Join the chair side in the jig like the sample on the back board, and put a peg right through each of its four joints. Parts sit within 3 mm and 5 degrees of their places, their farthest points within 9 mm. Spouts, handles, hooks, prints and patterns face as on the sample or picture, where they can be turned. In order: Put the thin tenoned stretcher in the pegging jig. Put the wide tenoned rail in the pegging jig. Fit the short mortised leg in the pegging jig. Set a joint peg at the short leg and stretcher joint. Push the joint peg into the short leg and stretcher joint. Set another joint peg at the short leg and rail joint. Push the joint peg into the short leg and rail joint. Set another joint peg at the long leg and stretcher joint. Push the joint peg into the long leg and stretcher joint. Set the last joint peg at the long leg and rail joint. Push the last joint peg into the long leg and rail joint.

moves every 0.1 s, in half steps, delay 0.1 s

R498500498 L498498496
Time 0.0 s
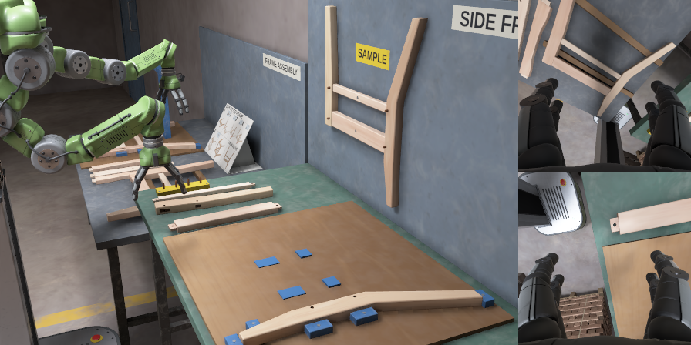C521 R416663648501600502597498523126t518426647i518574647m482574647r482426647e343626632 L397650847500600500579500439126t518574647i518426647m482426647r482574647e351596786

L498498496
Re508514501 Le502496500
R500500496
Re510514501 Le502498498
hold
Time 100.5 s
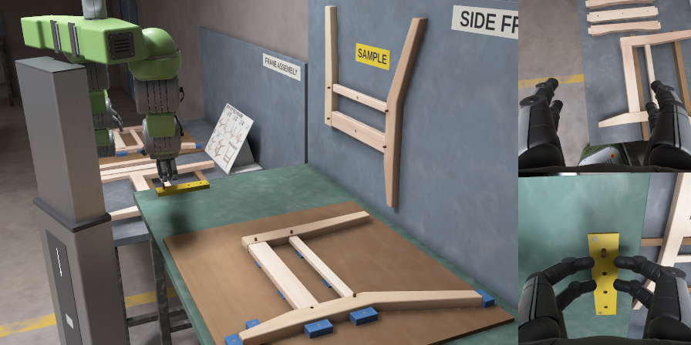C521 R405692744500600500464500593023t518480630i518520630m482519631r482481630e418632667 L329660815488588546597501524126t518574647i518426647m482426647r482574647e352649725

R500516496t500506500i500495500m500495500r500505500
R500530496
R502528498i500495500m500495500r500505500
R500518498502498502500t500503500i500495500m500495500r500505500
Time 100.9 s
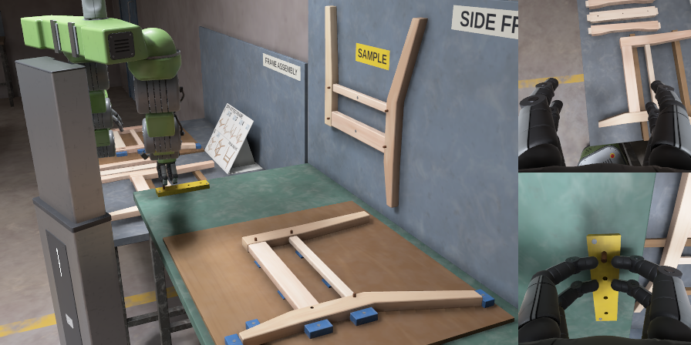C521 R405696743500600499464501593014t518485630i518516630m482516631r482484630e418632667 L329660815488588546597501524126t518574647i518426647m482426647r482574647e352649725

R500510498i500495500m500495500r500505500
Rt500503500i500495500m500495500r500505500
Rt500503500i500495500m500495500r500505500
Rt500504500i500495500m500495500r500505500
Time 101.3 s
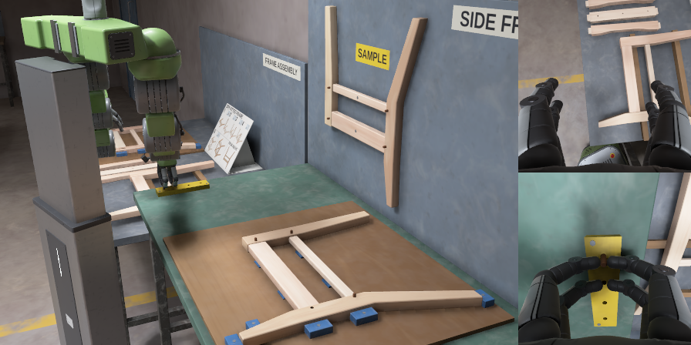C521 R405698744500600500463500593005t518489631i518510631m482509631r482491631e419633667 L329660815488588546597501524126t518574647i518426647m482426647r482574647e352649725

Rt500499500i500500499m500495500r500505500
R500498496t500502498i500495497m500496498r500503498
Rt500507495i500488492m500490492r500510493
Rt500512492i500482488m500484487r500516488
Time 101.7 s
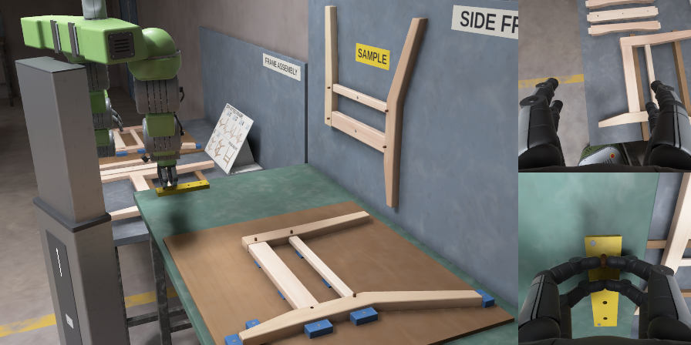C521 R405698744500600500463500593003t518489630i518509630m482506630r482494630e419633667 L329660815488588546597501524126t518574647i518426647m482426647r482574647e352649725

Rt500513492i500481487m500483487r500517487
Rt500513492i500480487m500482487
R502494496r500517489
R502478498m500483488
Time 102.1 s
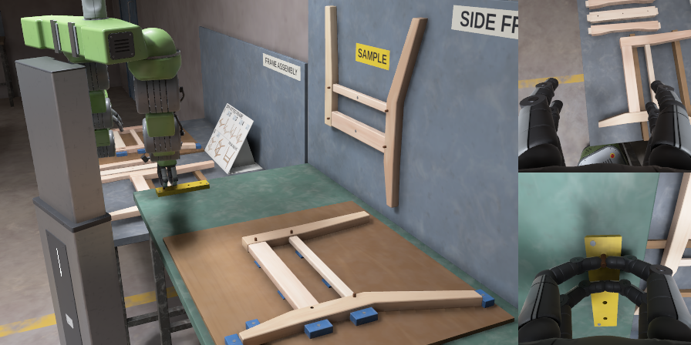C521 R405698744500600500463500593002t518490630i518509630m482505629r482495629e419633667 L329660815488588546597501524126t518574647i518426647m482426647r482574647e352649725

R502460496
R505440493500502500500e502480500 Le500500502
R517426490502504500500
R546426484508508501500
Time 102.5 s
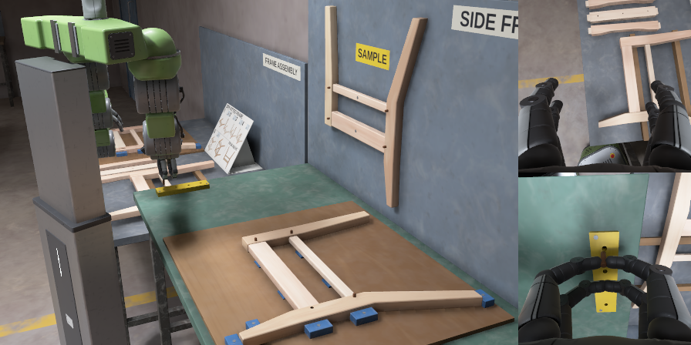C521 R406688743500600501464499593002t518490630i518509631m482505629r482495629e419632667 L329660815488588546597501524126t518574647i518426647m482426647r482574647e352649725

R574440475514512500500
R593464467516516500500
R602484464518518500500
R604496461518518498500
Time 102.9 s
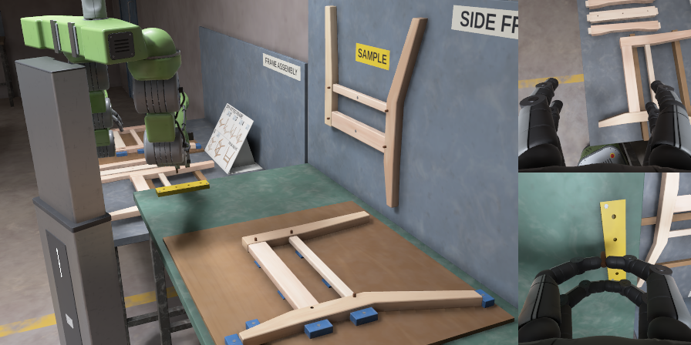C521 R422677739499599512473488596002t518490630i518509631m482505629r482495629e426635658 L329660815488588546597500524126t518574647i518426647m482426647r482574647e352649725

R602500458516518496500
R599500452514518496500
R598500446511516495500
R596500440509516495500
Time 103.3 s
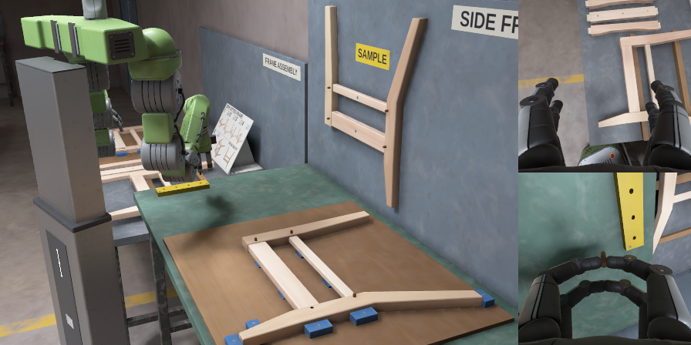C521 R447677728504597525487476596002t518490630i518509631m482505629r482495629e434644641 L329660815488588546597500524126t518574647i518426647m482426647r482574647e352649725

R593500438509516495500
R589500435507516493500
R586502431505514491500
R584500429503514492500
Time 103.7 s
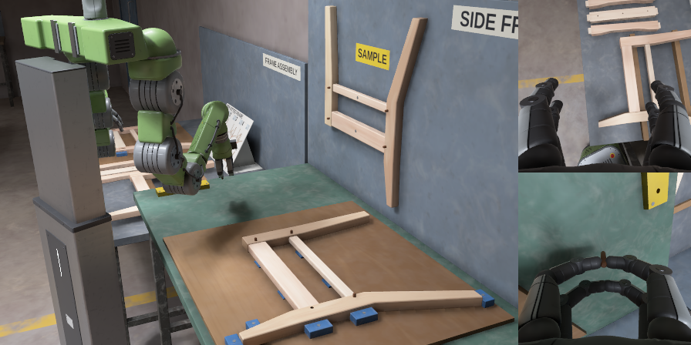C521 R468677715511595530496470595002t518490630i518509631m482505629r482495629e437648629 L329660815488588546597500524126t518574647i518426647m482426647r482574647e352649725

R580500426501514494500
R575500420499514494500e497500456 Le500502500
R573500417499514492500
R568500413497512492500
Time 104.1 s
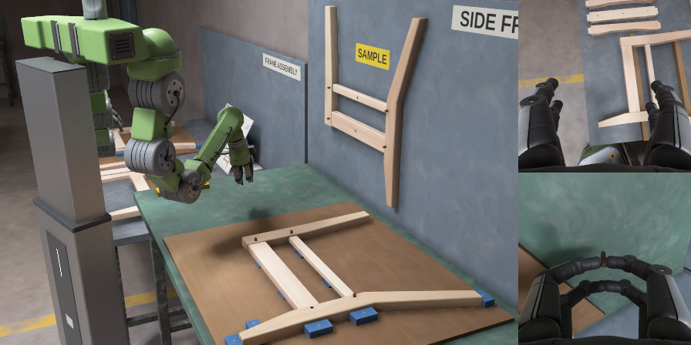C521 R485677699518594530505469595002t518490630i518509631m482505629r482495629e436649619 L329660815488588546597500524126t518574647i518426647m482426647r482574647e352649726

R566500412495512493500
R568500411495514493500
R566502413495514493500
R564502410495512495500
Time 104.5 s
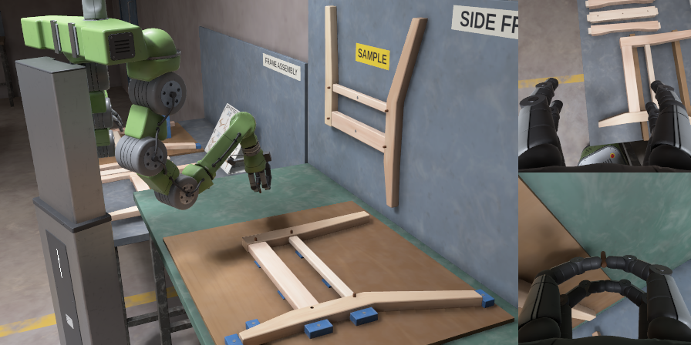C521 R498677682525593526511471595002t518490630i518509631m482505629r482495629e435649615 L329660815488588546597500524126t518574647i518426647m482426647r482574647e352649726

R561500408493512495500
R555500405493512495500
R551500401494514497500
R546500398492514497500
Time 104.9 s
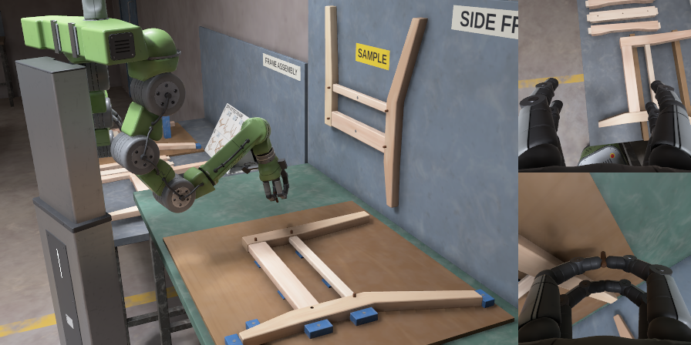C521 R512677659530593520520474594002t518490630i518509631m482505629r482495629e433650611 L329660815488588546597500524126t518574647i518426647m482426647r482574647e352649726

R540500397490512499500
R536500397490512499500
R536500397492512499500
R538500395492512501500
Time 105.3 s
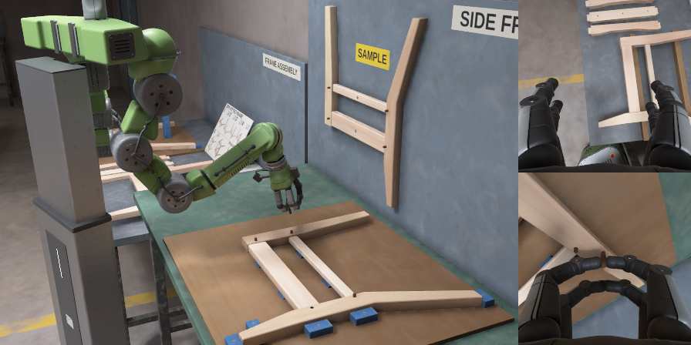C521 R521677637532594511528479594002t518490630i518509631m482505629r482495629e433649609 L329660815488588546597500524126t518574647i518426647m482426647r482574647e352649726

R536500393490514501500e518490498
R534502393490514501500e518488496 Le502498498
R530502394492514503500
R523500390493514505500
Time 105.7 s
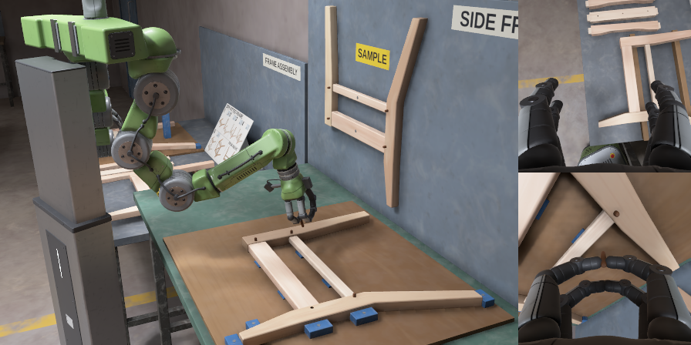C521 R528677614531595503538485591002t518490630i518509631m482505629r482495629e437647609 L329660815488588546597500524126t518574647i518426647m482426647r482574647e352649725

R519498389493514505500
R513500390495514507500
R509500390497516508500
R507500388497516510500
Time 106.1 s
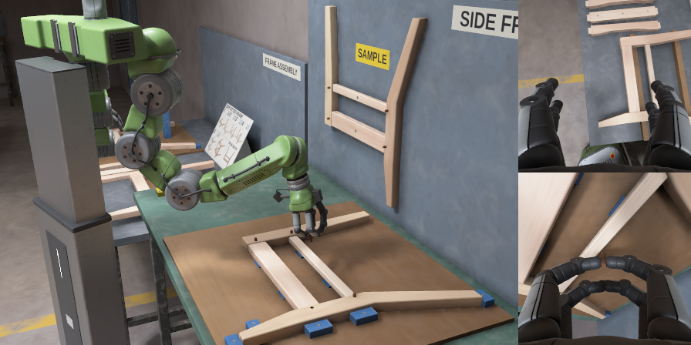C521 R531677593527596498546489588002t518490630i518509631m482505629r482495629e443646606 L329660815488588546597500524126t518574647i518426647m482426647r482574647e352649725

R505500389497516510500
R501500389497516510500
R497498390499516512500
R495498388502516514500
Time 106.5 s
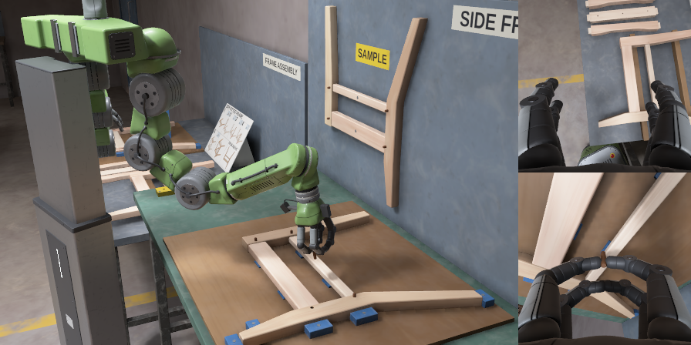C521 R531678566517598494559495581002t518490630i518509631m482505629r482495629e454641598 L329660815488588546597500524126t518574647i518426647m482426647r482574647e352649725

R493500390504516514500
R489502391506516513500
R487504393506516513500
R487514405506514513500
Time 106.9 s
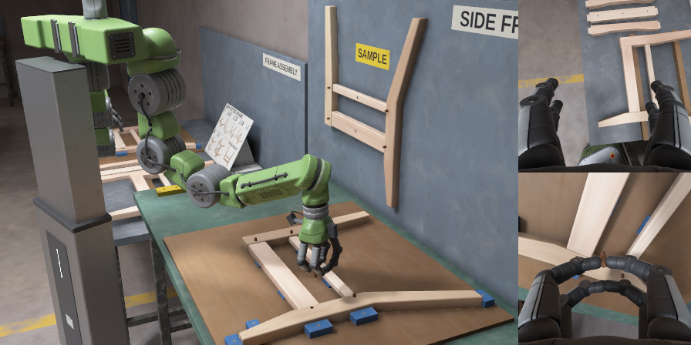C521 R529678543506600498568498573002t518490630i518509631m482505629r482495629e464635585 L329659815488588546597501524126t518574647i518426647m482426647r482574647e352649725

R488524421505512511500
R492528451503508506500
R495526478500504502500
R497516494
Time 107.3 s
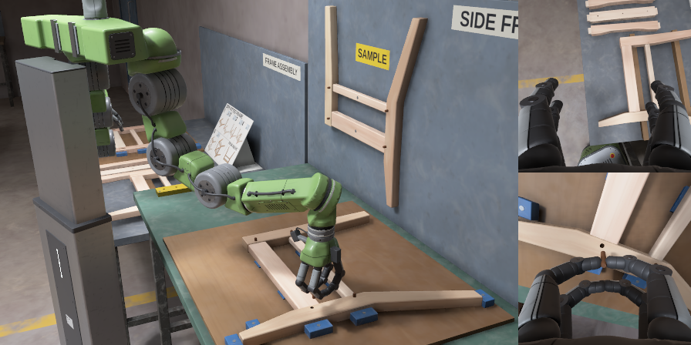C521 R528684531500600501573500568002t518490630i518509631m482505629r482495629e468632578 L329659815488588547597501524126t518574647i518426647m482426647r482574647e352649725

hold
hold
hold
hold
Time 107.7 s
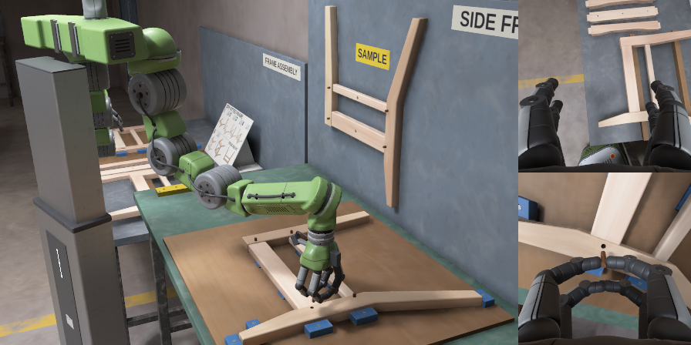C521 R528684531500600500573500568002t518490630i518509631m482505629r482495629e468633578 L329659815488588547597501524126t518574647i518426647m482426647r482574647e352649725

hold
R498500500
R496502500
hold
hold
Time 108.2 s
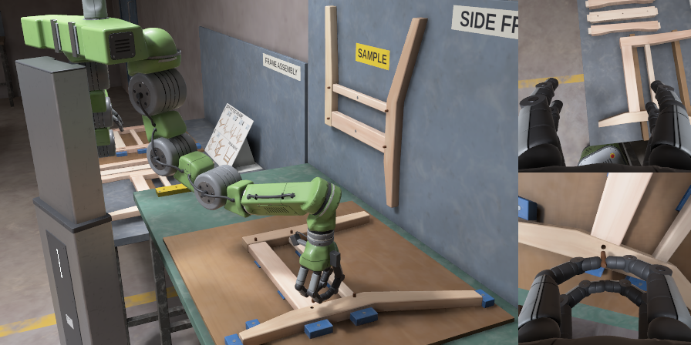C521 R527685531500600500573500568002t518490630i518509631m482505629r482495629e468633578 L329659815488588547597501524126t518574647i518426647m482426647r482574647e352649725

hold
R496506502
R495514507
R497516504
R498514500
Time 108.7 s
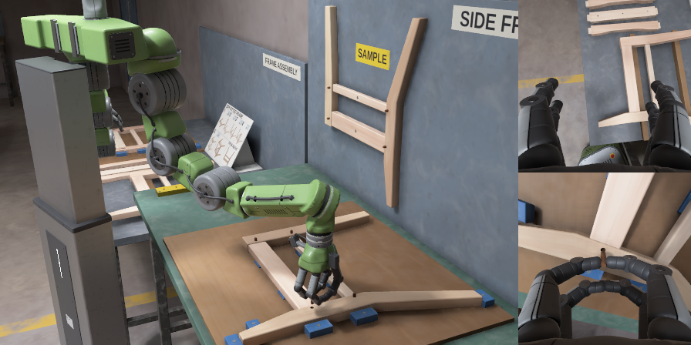C521 R527687532500600500573500568002t518490630i518509631m482505629r482495629e467634579 L329659815488588547597501524126t518574647i518426647m482426647r482574647e352649725

R498512500
R498510500
R496508498
R496504498
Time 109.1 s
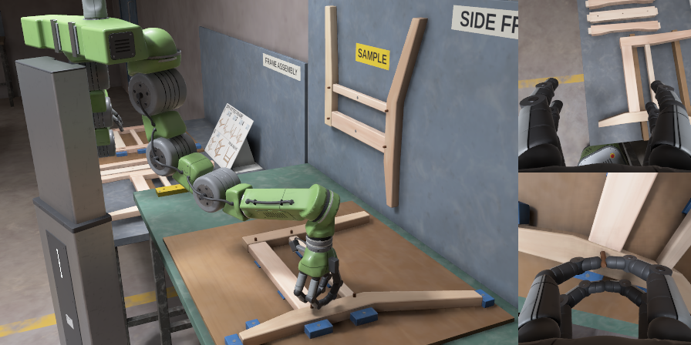C521 R527689532500600500573500569002t518490630i518509631m482505629r482495629e467635579 L329659815488588547597501524126t518574647i518426647m482426647r482574647e352649725

R494504499
hold
hold
R498502498t500510495i500484490m500486492r500513492
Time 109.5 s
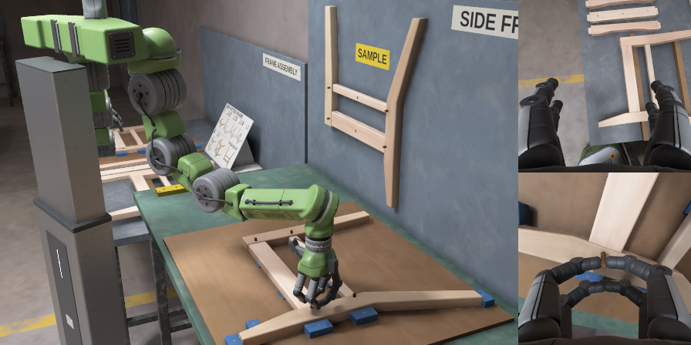C521 R527690532500600500573500568002t518490630i518509630m482505629r482495629e466635579 L329660815488588546597501524126t518574647i518426647m482426647r482574647e352649725

R498500498t500503498i500494497m500495497r500505497
Rt500499500i500500501m500501500r500499500
R498498498t500499500i500501500
R498494500t500498500i500502500m500501500r500499500
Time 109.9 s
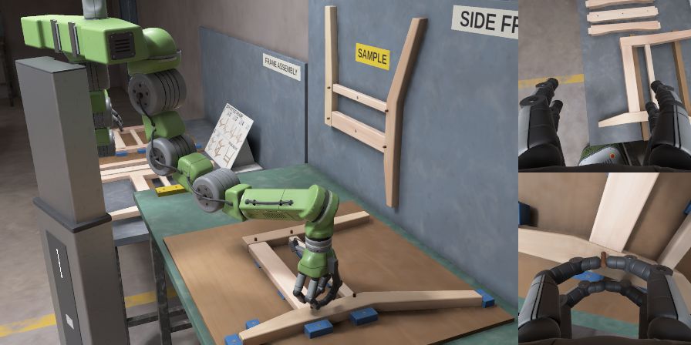C521 R526689532500600500573500568004t518489631i518509631m482507630r482494629e466635579 L329659815488588547597501524126t518574647i518426647m482426647r482574647e352649725

R498490500t500498499i500502499m500502499r500498499
R498480498t500496500i500504500m500506500r500494500
R498472498i500504500r500494501
R498480498t500499500m500505501r500495501
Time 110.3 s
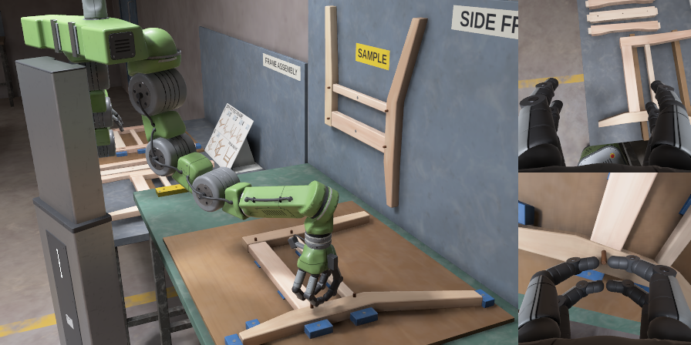C521 R526686532500600500573500568011t518485630i518513631m482510629r482490629e466635579 L329659815488588547597501524126t518574647i518426647m482426647r482574647e352649725

Rt500501500r500497501
R500498498
hold
hold
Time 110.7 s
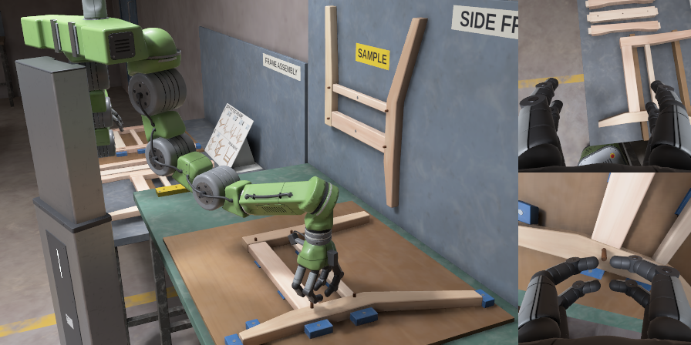C521 R526685532500600500573500568013t518486630i518515631m482514630r482486630e467634579 L329659815488588547597501524126t518574647i518426647m482426647r482574647e352649725

R498500500
Rt500506500i500495499m500496500r500505500
R500502498
R502502498i500495500m500495500r500505500
R500502498t500504500i500495500m500495500r500505500
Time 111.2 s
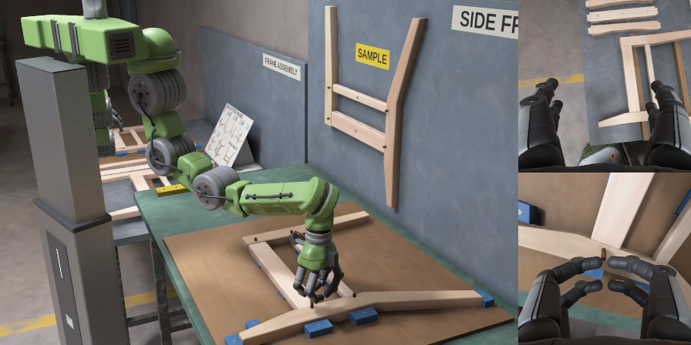C521 R527685532500600500573500569004t518491630i518511630m482511630r482490630e467634579 L329659815488588547597501524126t518574647i518426647m482426647r482574647e352649725

Ri500495500m500495500r500505500
R498504500t500504500i500495500m500495500r500504500
R498508500t500502498i500496498m500496498r500504498
R498510500t500504496i500492495m500492495r500508495
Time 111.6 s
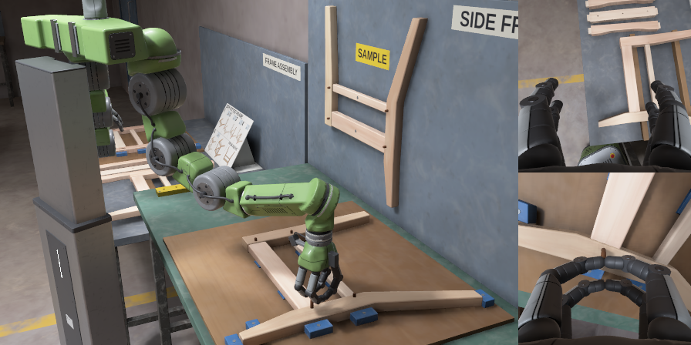C521 R527686532500600500573500569000t518494631i518507631m482506631r482493631e467634579 L329659815488588547597501524126t518574647i518426647m482426647r482574647e352649725

R496516500t500505496i500491494m500491494r500510494
R494522499t500513491i500480486m500480485r500520485
R494526499t500519486i500472476m500471475r500529474
R496530498t500520485i500471475m500471473r500529473
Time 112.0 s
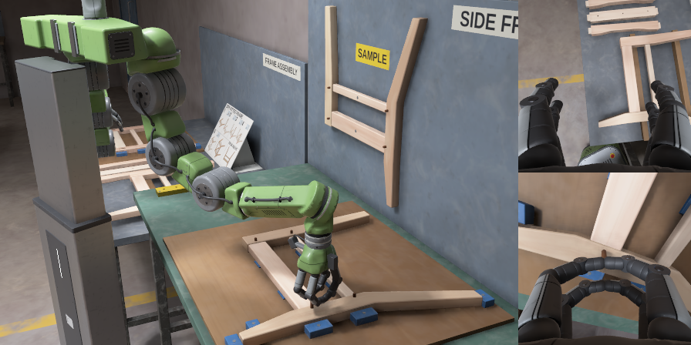C521 R526687532500600500573500568000t518495628i518506629m482505629r482495630e467635579 L329660815488588546597500524126t518574647i518426647m482426647r482574647e352649725

R496534500m500471474
R496538500i500470475
R498542498
R498544498
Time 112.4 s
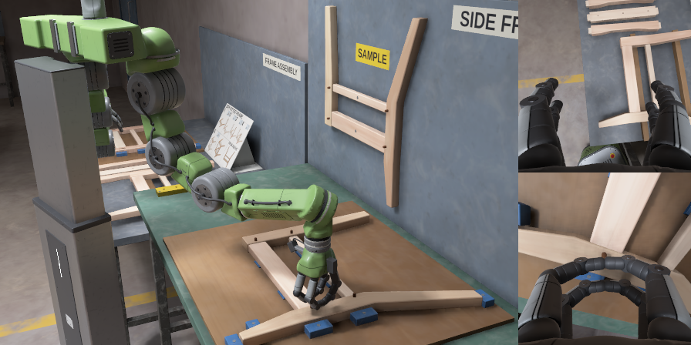C521 R526690532500600500573500568000t518495628i518506629m482505629r482495630e466636579 L328660816488588546597500524126t518574647i518426647m482426647r482574647e352649725

R496542498
R496542500
R496538500
Ri500470476
